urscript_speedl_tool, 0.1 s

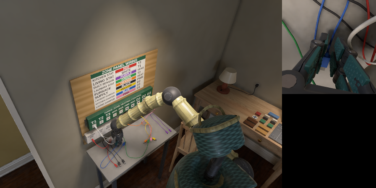R -121 1290 958, 2 100 7, -84 -2 54, 15. Camera 1332, 3 63 78, 100 -5 0

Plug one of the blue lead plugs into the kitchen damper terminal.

speedl(in_tool([0.065, -0.114, -0.187, 0.02, 0.02, 0.00]), a=5)
rq_move(255)
